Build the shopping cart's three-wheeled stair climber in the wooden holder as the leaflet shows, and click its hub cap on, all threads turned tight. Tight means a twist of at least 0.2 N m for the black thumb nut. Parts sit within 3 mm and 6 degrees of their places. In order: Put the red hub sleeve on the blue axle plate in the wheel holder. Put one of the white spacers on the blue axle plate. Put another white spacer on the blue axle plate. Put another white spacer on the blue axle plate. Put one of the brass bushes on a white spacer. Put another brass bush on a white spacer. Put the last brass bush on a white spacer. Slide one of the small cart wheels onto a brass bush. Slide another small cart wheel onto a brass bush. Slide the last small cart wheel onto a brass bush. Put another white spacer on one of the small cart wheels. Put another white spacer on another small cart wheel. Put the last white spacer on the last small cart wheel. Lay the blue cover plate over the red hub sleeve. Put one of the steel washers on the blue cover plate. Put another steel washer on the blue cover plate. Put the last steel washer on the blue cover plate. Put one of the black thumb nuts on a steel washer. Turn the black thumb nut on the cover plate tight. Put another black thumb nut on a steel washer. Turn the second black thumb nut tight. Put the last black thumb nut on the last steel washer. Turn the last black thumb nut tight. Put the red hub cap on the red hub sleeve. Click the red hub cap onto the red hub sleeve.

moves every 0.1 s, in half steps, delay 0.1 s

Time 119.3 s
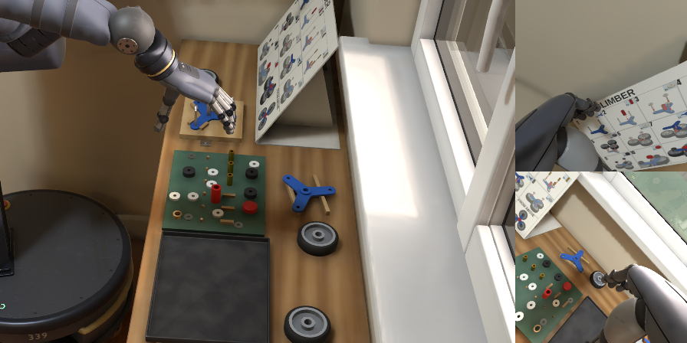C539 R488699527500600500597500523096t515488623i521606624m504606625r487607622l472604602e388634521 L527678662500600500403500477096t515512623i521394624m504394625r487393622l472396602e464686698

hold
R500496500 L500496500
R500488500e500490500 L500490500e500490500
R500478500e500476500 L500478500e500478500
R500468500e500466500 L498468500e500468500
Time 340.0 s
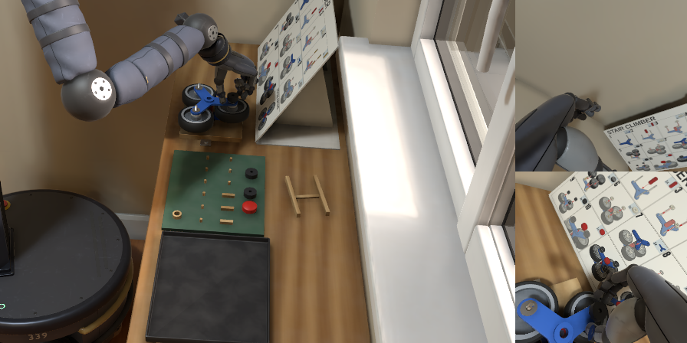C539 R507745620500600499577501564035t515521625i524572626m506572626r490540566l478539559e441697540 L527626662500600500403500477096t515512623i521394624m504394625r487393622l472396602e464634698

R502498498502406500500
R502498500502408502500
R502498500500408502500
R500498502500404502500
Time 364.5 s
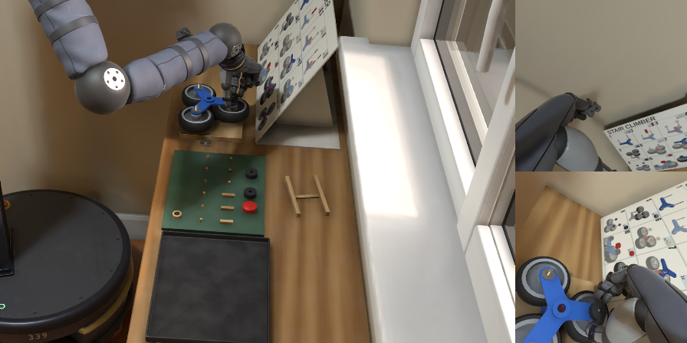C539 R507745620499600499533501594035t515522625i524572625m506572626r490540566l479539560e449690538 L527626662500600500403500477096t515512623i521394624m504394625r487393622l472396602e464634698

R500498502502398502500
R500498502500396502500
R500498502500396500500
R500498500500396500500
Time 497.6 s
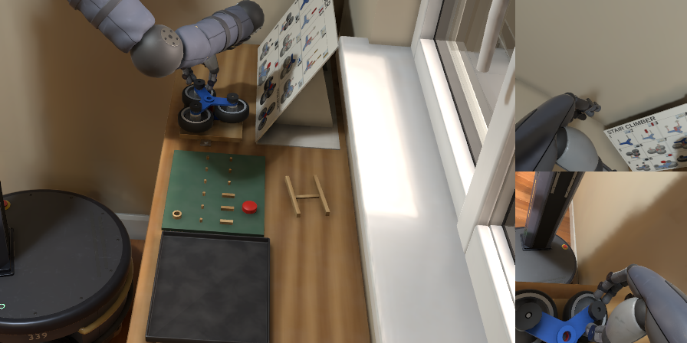C539 R488745632500600500417500556035t515521625i523572625m506571625r490540566l479539560e470682556 L527626662500600500403500477096t515512623i521394624m504394625r487393622l472396602e464634698

R498500502500470500500t500507500i500495500m500496501
R498500500500438500500
R500498502500426500500t500506499i500495500m500495500
R500500502500426500500t500506500i500495500m500494500
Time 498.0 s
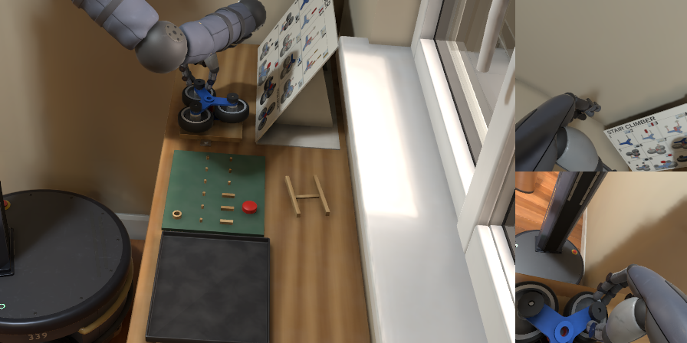C539 R487745632500600500407500536027t515526625i524568625m506569626r490540566l479539560e472681561 L527626662500600500403500477096t515512623i521394624m504394625r487393622l472396602e464634698

R498500502500426500500t500500499i500495500m500494500e524482557
R498500502500436500500t500499500i500494500m500495500
R500500500498498500500t500504499i500498499m500499499
R500500500498566500500t501511498i499496498m500498498r500500498l500500498
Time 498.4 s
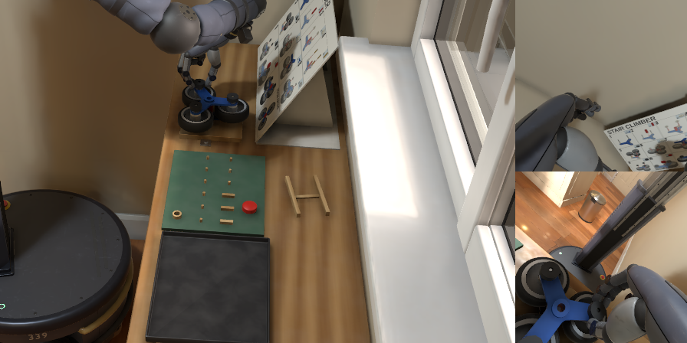C539 R487745632500600501401500485021t515527624i524564626m506563626r490540566l479539560e477678573 L527626663500600500403500477096t515512623i521394624m504394625r487393622l472396602e464634698

R502500498500600500500t501516496i499494498m500495497r500500497l500500497
R499500496502606500500t503515496i499493498m500494498r500500497l501500497e463516410
R498500498502608500500r500500497l501500497
R498500500500608500500i499492498r500500497
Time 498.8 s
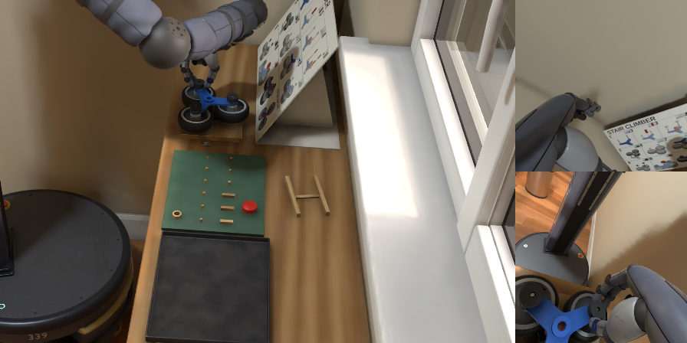C539 R488745632500600500410500543017t513530624i524564625m506562625r490540563l479539557e472681560 L528626662500600500403500477096t515512623i521394624m504394625r487393622l472396602e464634698

R498500500500608500500t504514496r500500497l500500498
R498500500500608500500r500500497l500500498
R498500500502606500500
R496500501502602500500t504514496i498493498r500501497l500501498e429532455
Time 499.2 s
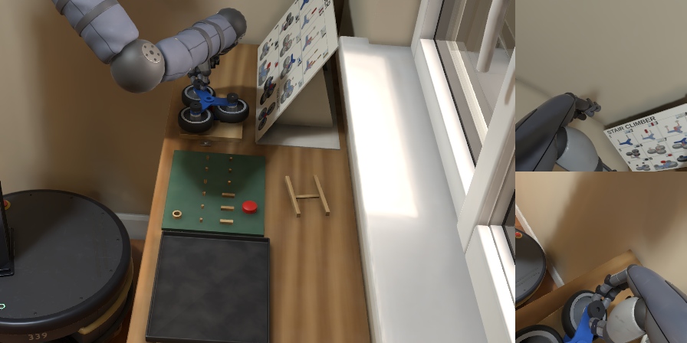C539 R488745632500600499466501594017t514530624i524563625m507562625r490540560l479539555e461683543 L527626662500600500403500477096t515512623i521394624m504394625r487393622l472396602e464634698

R496500503502600500500e420550477
R496500503502598500500
R496500503502600498500t505515496r500501499l500501499
R497500505500604498500
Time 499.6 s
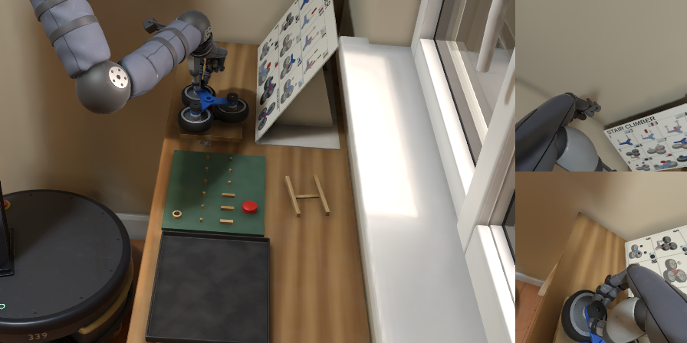C539 R487745631500600500537501593017t514530624i524564625m507562625r490541557l479540552e446691537 L527626662500600500403500477096t515512623i521394624m504394625r487393622l472396602e464634698

R499500504500608500500
R499500504500608500500r499501499l500501499
R499500504500608498500
R499500504500606498500
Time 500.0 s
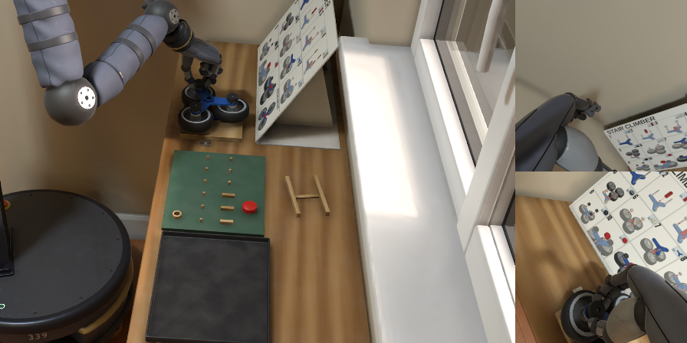C539 R487745631499600500591501541017t514530624i524564625m506562625r490542556l478541552e430706549 L527626662500600500403500477096t515512623i521394624m504394625r487393622l472396602e464634698

R501500504500578498500
R501500504500536500500
hold
hold
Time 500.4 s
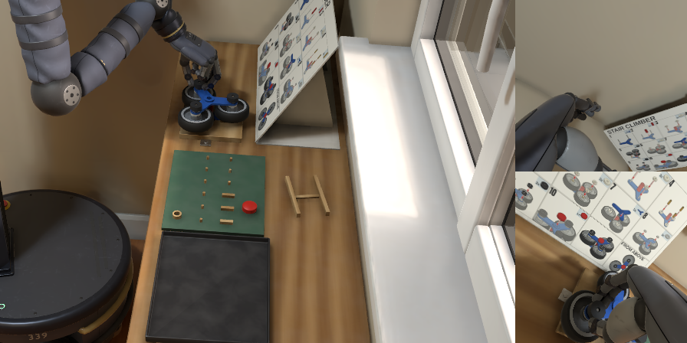C539 R487745632500600500599500489017t514530624i523564625m506562625r490542556l478542551e421714567 L527626663500600500403500477096t515512623i521394624m504394625r487393622l472396602e464634698

Rt503510498i499495499m500497499
Rt501502500i500499500m500499500
Rt500499500i500501500m500501500
Rt500498500i500502500m500503500
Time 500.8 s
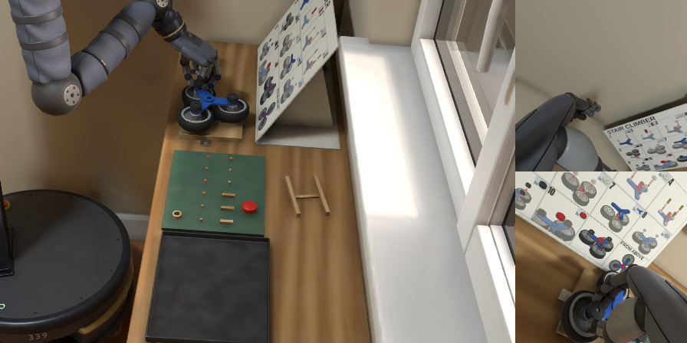C539 R487745631500600500599500488019t514529625i523564626m506562625r490542556l478542551e421714567 L527626662500600500403500477096t515512623i521394624m504394625r487393622l472396602e464634698

Rt500497500i500504500m500504500
Rt501495500i500505500m500506500r500500501l500500501
Rt501494500i500506500m500507500r500500503l501498503
Rt501496500r500499504l501497504
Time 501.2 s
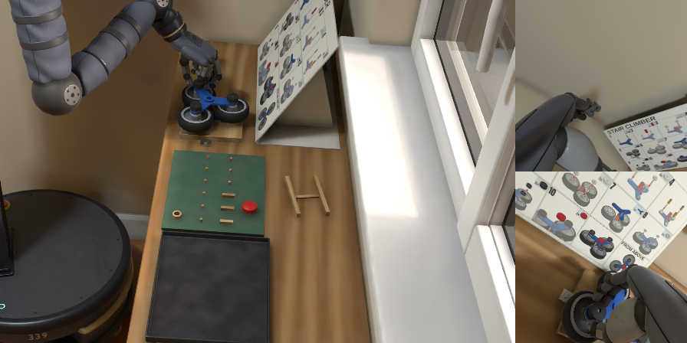C539 R487745632500600500599500488027t514525625i524568626m506566625r490542556l478542551e421714567 L527626662500600500403500477096t515512623i521394624m504394625r487393622l472396602e464634698

Rr500498507l500499504
Rr500500504l500500503
R500500500500486500500r500500504l500500503
R500500500500448500500
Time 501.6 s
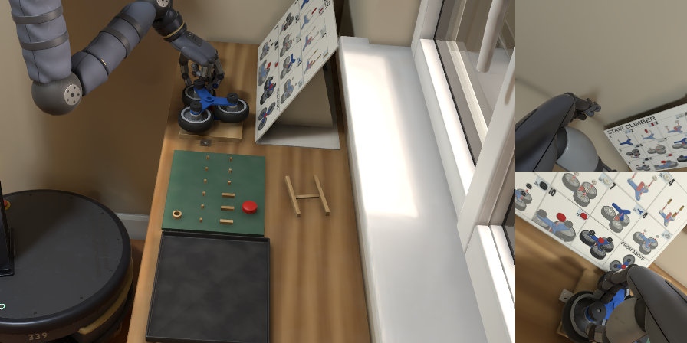C539 R487745632500600500599500488035t515521625i524572626m506571625r490541563l478540556e421714567 L527626662500600500403500477096t515512623i521394624m504394625r487393622l472396602e464634698

R500500500500410500500r500499503
R500500498500394500500l501500501e565444386
R500498498502392500500l501500501
R500498498502392500500
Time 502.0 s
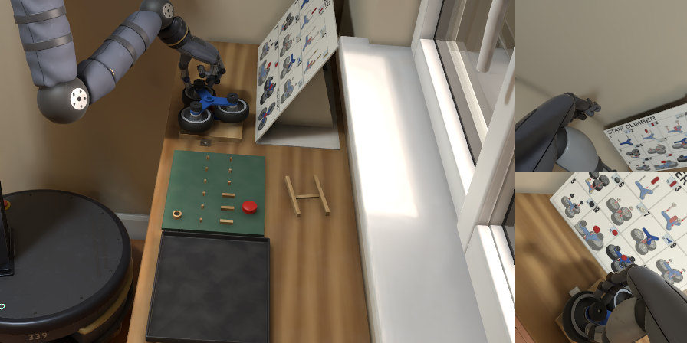C539 R487745632500600499591500542035t515521625i524572626m506572625r490540566l478540558e429707551 L527626662500600500403500477096t515512623i521394624m504394625r487393622l472396602e464634698

R500498500502392502500
R500498500502396502500l500500501
R502498500502400502500
R502498498502402500500
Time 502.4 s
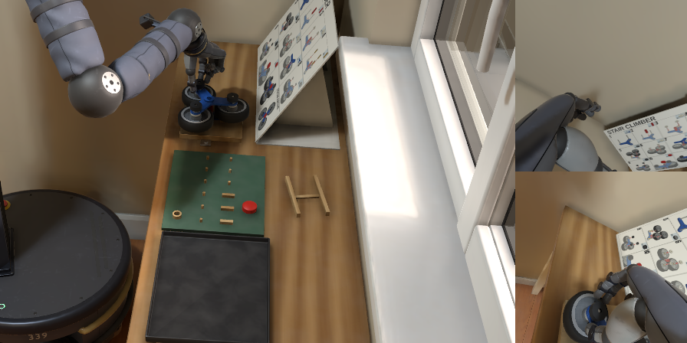C539 R487745632500600499535501594035t515521625i524572626m506572625r490540566l479540559e447691537 L527626662500600500403500477096t515512623i521394624m504394625r487393622l472396602e464634698

R502498500502402500500
R500498502500398502500
R500498502500394502500
R500498502500392502500
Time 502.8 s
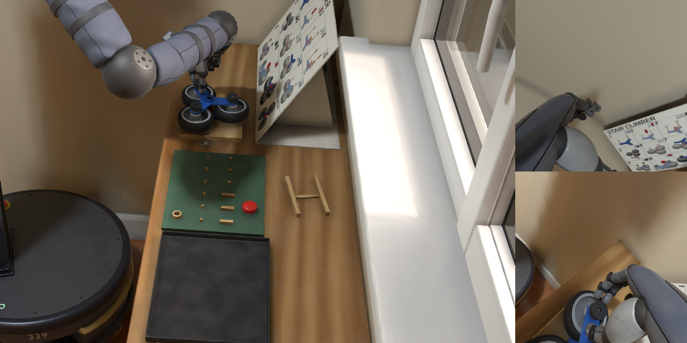C539 R487745632501600500464501593035t515521625i524572626m506572625r490540566l478540560e461684543 L527626662500600500403500477096t515512623i521394624m504394625r487393622l472396602e464634698

R500498502500394502500
R500498502500426502500
R500498500500468500500
hold
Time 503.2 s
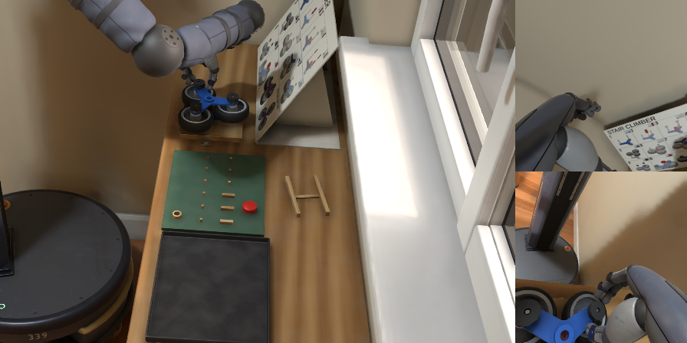C539 R487745632500600501412499548035t515521625i524572626m506572625r490540566l478540560e470682558 L528626663500600500403500477096t515512623i521394624m504394625r487393622l472396602e464634698

hold
hold
hold
R500502502498454500500t500506500i500494500m500495500
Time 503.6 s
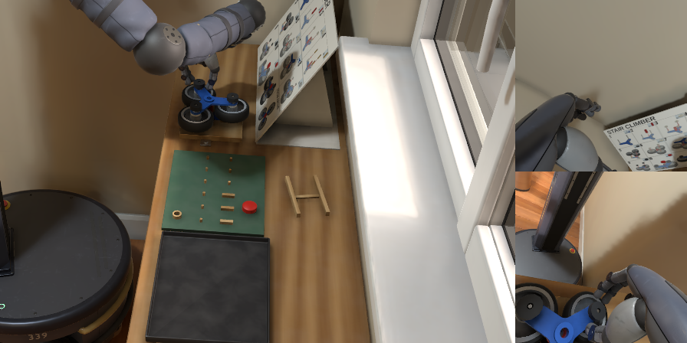C539 R487745632500600501411500545035t515521625i524572626m506572625r490540566l478540560e471682559 L527626662500600500403500477096t515512623i521394624m504394625r487393622l472396602e464634698

R500502500498408500500
R501500504498388500500t500506500i500494500m500495500e536474588
R500500502498402500500t500506500i500494500m500495500
R500498502498478500500t500505500i500494500m500495500
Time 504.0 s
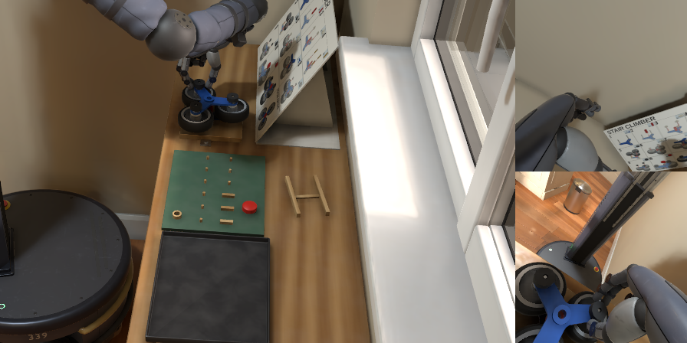C539 R487745632500600500400500494024t515527625i524566626m506567625r490540566l478540560e476679571 L527626662500600500403500477096t515512623i521394624m504394625r487393622l472396602e464634698

R500498498500562500500t500500499i500498499m500498500
R500500498500604500500t500505498i499495498m500498499r500500499l501500499
R500500498500612500500t501511497i499494498m500497498r500500497l501500498e466518412
R500500500500614500500t502514496i499493498m500495497l501500497
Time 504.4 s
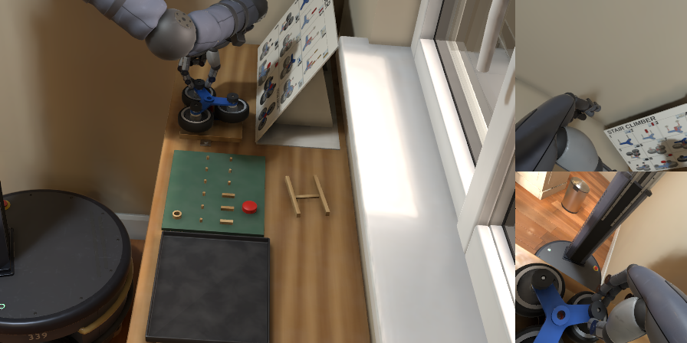C539 R487745632500600499401500517021t514528624i524564626m506564626r490540566l479540559e474681567 L527626662500600500403500477096t515512623i521394624m504394625r487393622l472396602e464634698

R500500502500614500500t503515496i499492498m499494498r500500497
R500500500502612500500r500500497l501500498
R498500500502610498500t503509498i498494498m500497499r500500497l500500498
R498500500500604500500r500500497l500500498
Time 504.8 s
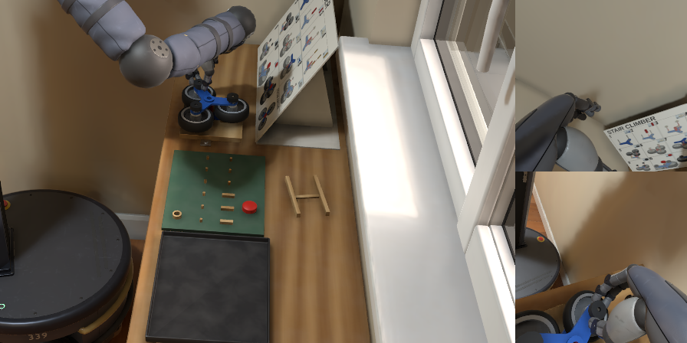C539 R488745632499600499446500584018t514530624i525564626m506563625r490540562l479540556e464684548 L527626662500600500403500477096t515512623i521394624m504394625r487393622l472396602e464634698

R500500502500598500500t503511497i498493498r500500497l500500498e445514453
R500500502500596500500t503512497m500496498r500501497l500501498
R498500502500594500500t503514496i499491498m500495498l500501498
R498500502500596500500r500501498l500501498e428556508
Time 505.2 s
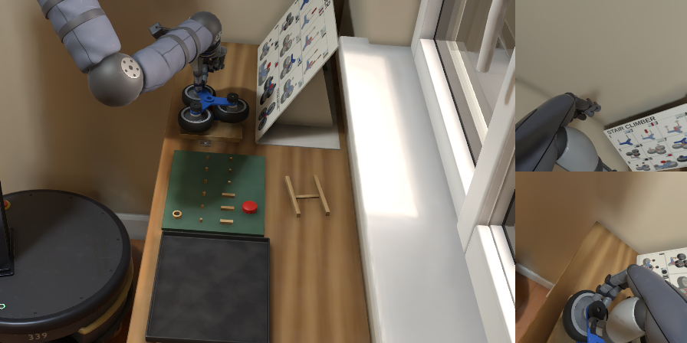C539 R487745632499600499517501598018t515530624i524564625m506563625r490540559l479540554e452687537 L527626662500600500403500477096t515512623i521394624m504394625r487393622l472396602e464634698

R498500502500604498500r500501498l500501498
R500500502500610498500
R500500502500614500500
R500500502498616500500r500502499
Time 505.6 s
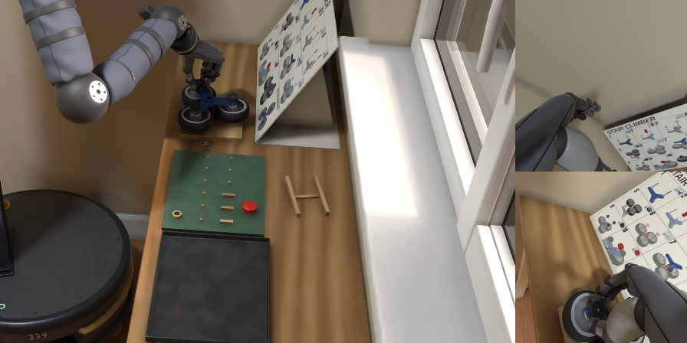C539 R487745632499600501579500561018t514530624i525563626m507563624r490541556l478541551e436701543 L527626662500600500403500477096t515512623i521394624m504394625r487393622l472396602e464634698

R500500502498614500500
R500500502498600500500e460542617
R500500502498560500500
hold
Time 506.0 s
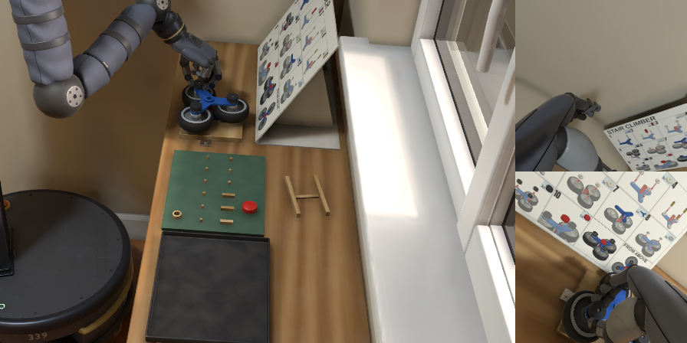C539 R487745632500600502599500485018t514530624i525563626m507563624r490543556l478542551e422713566 L527626663500600500403500477096t515512623i521394624m504394625r487393622l472396602e464634698

R500500502
hold
Rt503509497i498495498m500497499
Rt501502500i500499500m500499500
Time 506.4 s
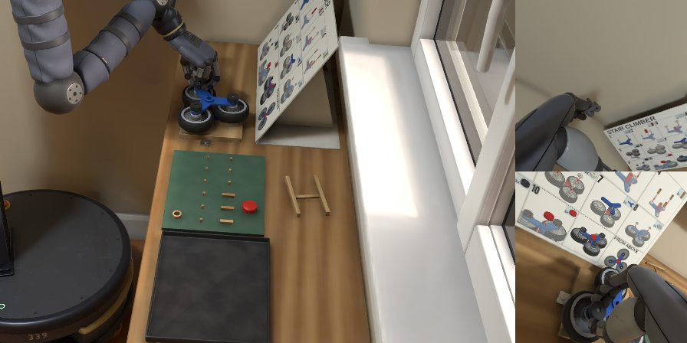C539 R487745632501600502597500476018t514530624i525563626m507563624r490543556l478542551e421714569 L527626662500600500403500477096t515512623i521394624m504394625r487393622l472396602e464634698

R500500502498500500500t500499500i500501500m500501500
Rt500498500i500502500m500503500
Rt500497500i500504500m500504500
Rt501495500i500507500m500506500r500500501l500500501
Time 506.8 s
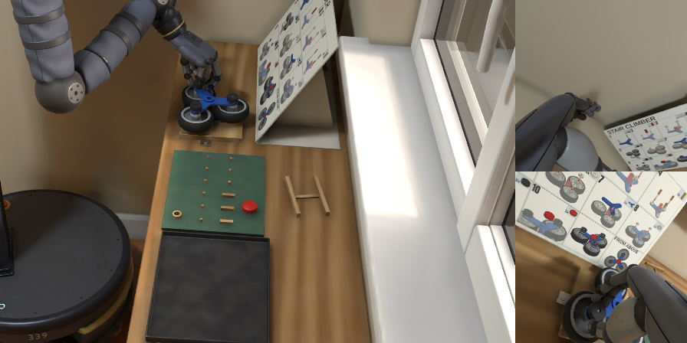C539 R487745632500600501597500476022t514527624i524564626m507564625r490543556l478542551e422714569 L527626662500600500403500477096t515512623i521394624m504394625r487393622l472396602e464634698

Rt501495500i500507500m500505500r500498504l500499504
Rr500497505l500499503
Ri499501500m500502501r500498506l501498505
Rl500500503
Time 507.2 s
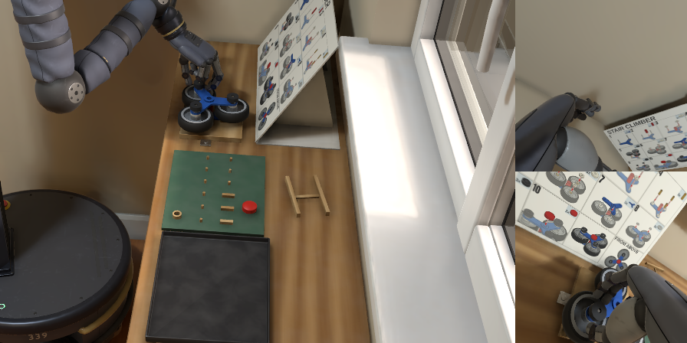C539 R487745632500600501597500476034t515522624i524572626m507570625r490541559l478541554e422714569 L527626662500600500403500477096t515512623i521394624m504394625r487393622l472396602e464634698

R500500500500486500500l500500503
R500500500500444500500r500500502l500500502
R500500500500406500500r500500502e542462391
R500498498500390500500r500500502
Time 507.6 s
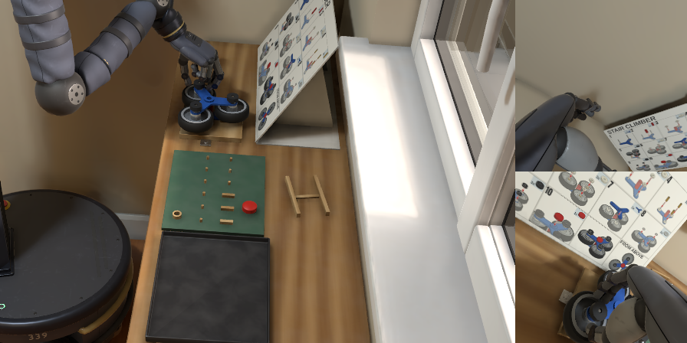C539 R487745632500600500600500494035t515521624i524572626m507572626r490540563l478540558e423713564 L527626663500600500403500477096t515512623i521394624m504394625r487393622l472396602e464634698

R500498498502388502500r500500502l501499501
R500500500502388502500
R500500502502388502500
R500498500502394502500
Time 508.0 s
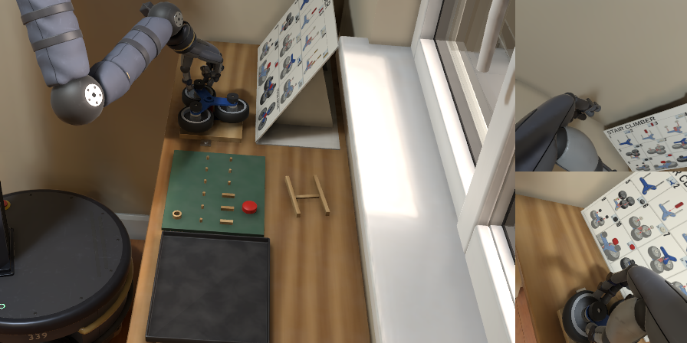C539 R487745632500600500573501568035t515521624i524572626m507572626r490540566l479539559e438699542 L527626662500600500403500477096t515512623i521394624m504394625r487393622l472396602e464634698

R502496498502400500500
R502498498502404500500e577440504
R502498500502406502500
R502498500500402502500
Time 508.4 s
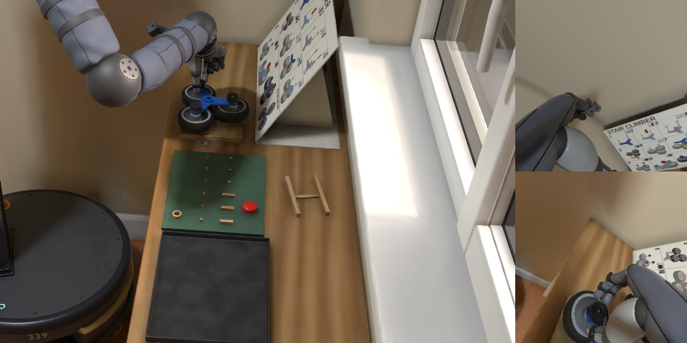C539 R487745632500600499507501600035t515521624i524572626m507572626r490540566l479539559e455685537 L527626662500600500403500477096t515512623i521394624m504394625r487393622l472396602e464634698

R498498502500394502500
R498498502500388502500
R498498502500386502500
R500498502500410502500
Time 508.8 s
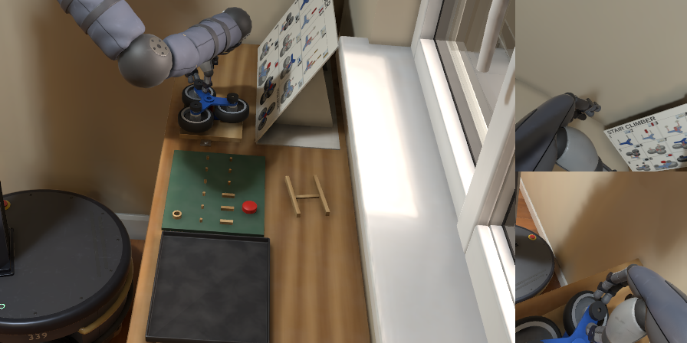C539 R487745632500600499437501577035t515521624i524572626m507572626r490540566l479539559e467682549 L527626662500600500403500477096t515512623i521394624m504394625r487393622l472396602e464634698

R500498502500456500500
R500500500500488500500
hold
R500500498
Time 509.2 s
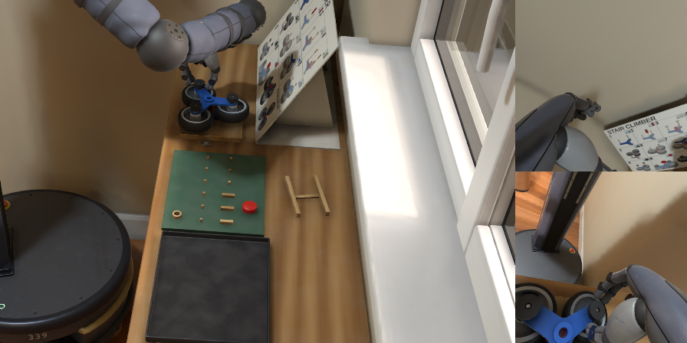C539 R487745632500600500411500546035t515521624i524572626m507572626r490540566l479539559e472681559 L527626663500600500403500477096t515512623i521394624m504394625r487393622l472396602e464634698

R500500500498484500500t500505500i500494500m500494500
R500500500498454500500
R500500500500432498500t500505500i500493500m500494500
R498500500500426498500t500504500i500493500m500494500
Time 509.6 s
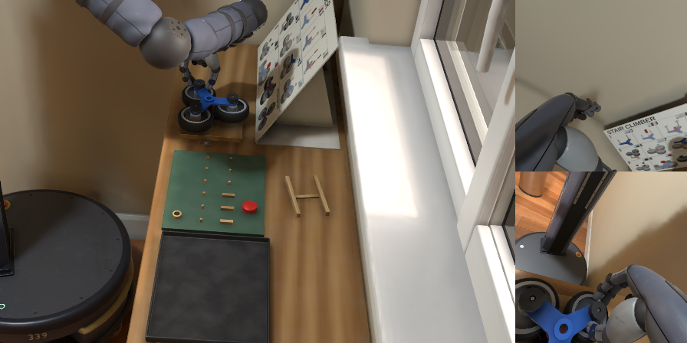C539 R487745632500600499405500532027t515525624i524567626m507567626r490540566l479539559e474680563 L527626662500600500403500477096t515512623i521394624m504394625r487393622l472396602e464634698

R498500500500426500500t500504500i500496500m500494500
R500500498500426500500t500502500i500499499m500500499
R502500498500466500500t500505498i499495498m500498498r500500499e509488521
R502500498498540500500t500511497i499493498m500495498r500500497l500501498
